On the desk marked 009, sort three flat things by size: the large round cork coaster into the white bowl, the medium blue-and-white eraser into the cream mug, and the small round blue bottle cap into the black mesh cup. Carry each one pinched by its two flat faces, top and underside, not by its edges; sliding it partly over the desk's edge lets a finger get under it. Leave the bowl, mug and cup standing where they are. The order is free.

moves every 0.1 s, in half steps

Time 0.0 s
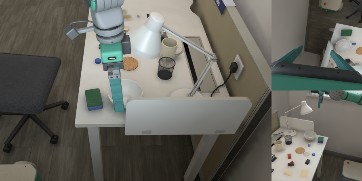C548 R496636371511599491490510599128e436576458

R500500500500500500460
R496508514497496497460
R491520533493488494460
R484534558488480491460
R482544574485476486460e403554575
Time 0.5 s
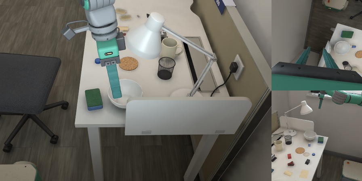C548 R494642379518597486480517597046e428581465

R480550588484472483474e383562578
R482552590484470483500e378570568
R484556591484468483500e375576557
R488556592484468483500e374578545
R489554592486468482500
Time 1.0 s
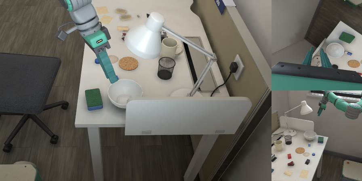C548 R490656403538590480459536584030e396600482

R491554595488468482500
R493556595490468483500
R495556596490468483500
R495556594490466483500
R495556594490466485500e404578480
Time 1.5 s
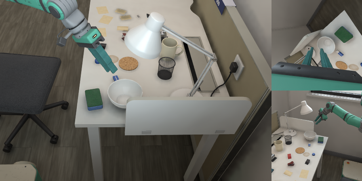C548 R488671429557581485443552564030e365624484

R496556592490466485500e414576475
R494556590490464485500
R495552581491464487500
R494546569491464489500
R494536554489464489500
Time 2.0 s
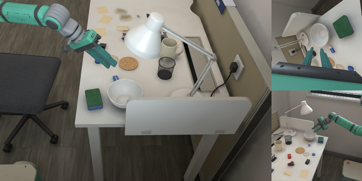C548 R487684450569572497434565538030e346644475

R492528544489464489500
R496518530490464491500
R496512522490464491500
R499506512491472494500
R498502506
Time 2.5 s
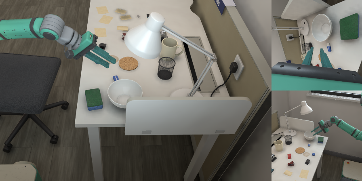C548 R486688456573567511432572512030e341661464

hold
hold
R500500500500498500500
R499500504497484497500
R500502508491472494500
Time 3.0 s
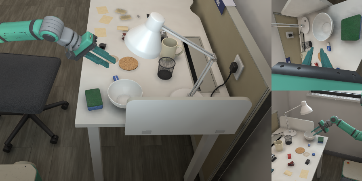C548 R486688457573566516432573506030e341664463

R502502509488466491500
R502500509488464492500
R500498508489462493500
R499500510489462493500
R501500511488462492500
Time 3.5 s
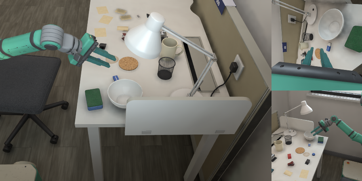C548 R486688459570564532441577476030e347679451

R501500511488464492500
R501500511488464492500
R501502511487464494500
R501502511487464494500
R501502513485464494500
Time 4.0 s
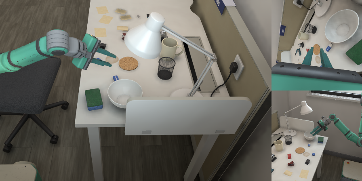C548 R486689462561565546458575449030e358689441

R501502513486464492500
R501502513485466494500
R498504514483466493500
R498504514483466493500
R498504514484466491500
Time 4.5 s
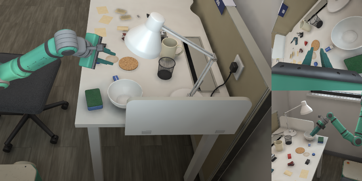C548 R486690466550569553482567428030e369694435

R500504516484466491500
R500506516481466493500
R498508516481468493500
R498506516482468491500
R498506516480468490500
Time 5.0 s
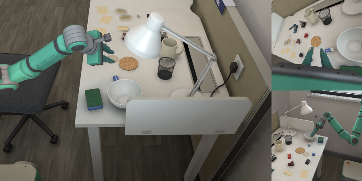C548 R485691470539575553511554416030e378694433

R498508516478468490500
R498508516478470490500
R500508516478472490500
R498510516478472490500
R497510518478470490500
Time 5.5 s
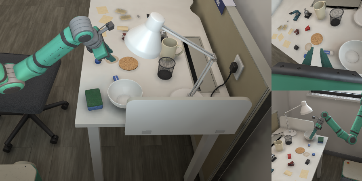C548 R485694475532582546539533414030e384693433

R497510518478470490500e513494506
R494508521478472488500e509494506
R495508519476472487500e505498503
R497510520475472487500
R497510520477472485500
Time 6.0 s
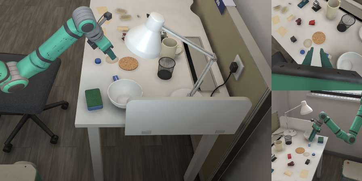C548 R484696480531588536563509423030e387692434

R495512519477474485500
R495512519477474485500
R496510522475474487500
R495510519475474485500
R494512521475474485500
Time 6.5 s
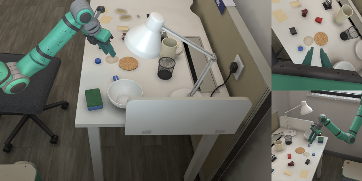C548 R483699485535591524580484442030e388692433

R494512521475476485500
R494510523475476485500
R492510523478474484500
R492512521478474484500
R492510523475474485500
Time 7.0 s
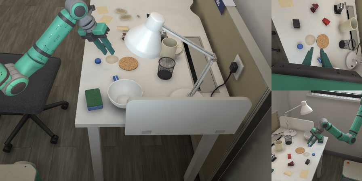C548 R481703491544589512586462467030e387693432

R493510525475476485500
R493510525476476483500e487502501
R491510525476474483500
R489510524477476485500
R493508519483480487500
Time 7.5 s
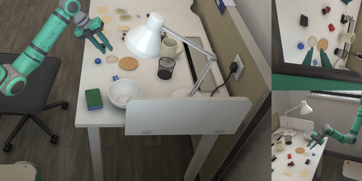C548 R479705498555584504584446497030e385694432

R494506513486486490500
R498504508
R499500502498498499500
hold
hold
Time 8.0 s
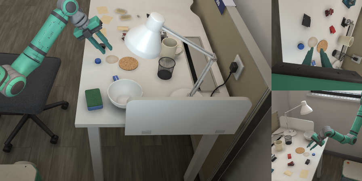C548 R478706499557582502582443504030e385694431

R500500500
hold
R502500499500500500500
R505500497
R505500497
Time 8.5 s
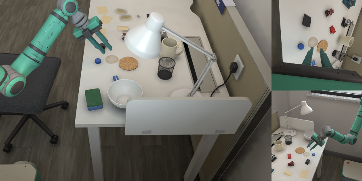C548 R479706498557582503582443504030e384694431

hold
hold
hold
R498516501
R498534499
R499546498
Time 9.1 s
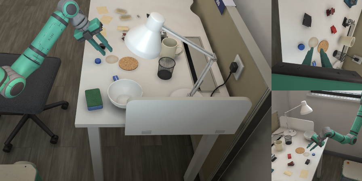C548 R479709498557582503582443504030e384695430

R499546498
R499542496
R497532497500498500500
R482520497
R465506501501498498500
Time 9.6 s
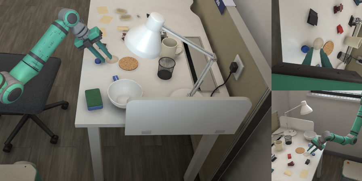C548 R477719497557582503582443504030e382698425

R452500501
R447500498
R445500496
R445500497501500498500
R454502496e477508485
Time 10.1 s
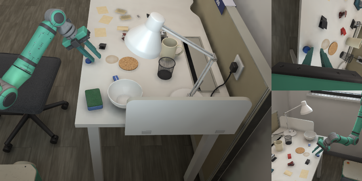C548 R463719498558581504581442505030e377701419

R468502495
R484502498
R497502497
hold
hold
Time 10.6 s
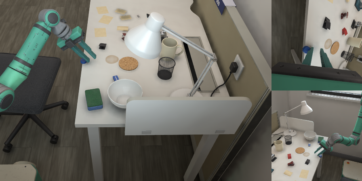C548 R459719497558581503581441504030e375702417

hold
hold
R497498503
R495498505
hold
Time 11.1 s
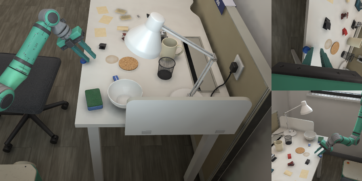C548 R458719497558581503581442504030e375702418

hold
R500478500500500492500
R498460499500500484500
R482464499500500475500
R463480498501500467500
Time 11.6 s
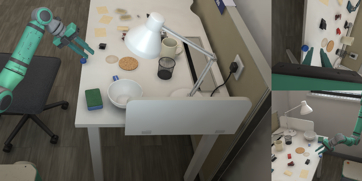C548 R456712497569573504572431504030e373703416

R451492499502500463500
R449496497502500461500
R455500496502500461500
R463504498502500463500
R473512499503500466500
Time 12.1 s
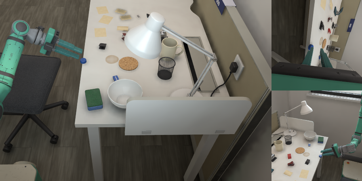C548 R444712497589545505545411503030e368707402

R484518500503500468500
R490522499503500468500
R494522500503500468500
R492524498500500469500
R494524498500500469500
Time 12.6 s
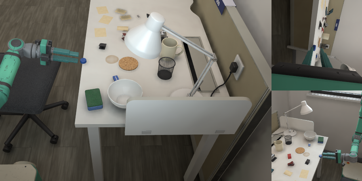C548 R441718496598517505517401501030e367709396

R498522501502500471500
R504520501503500474500
R520514501501500482500
R531508500
R525502500
